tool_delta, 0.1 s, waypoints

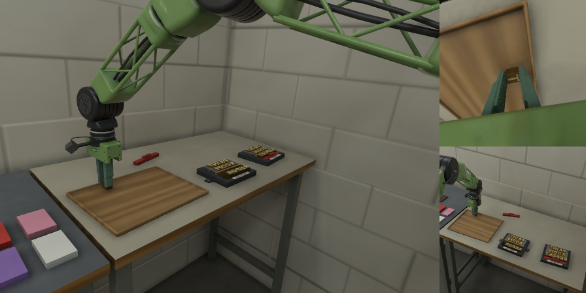R -306 375 724, 0 100 0, -78 0 63, 24. Base. Camera 395, 2 30 95, 100 -8 0

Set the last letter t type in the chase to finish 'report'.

R499499487500500500488 B500500500
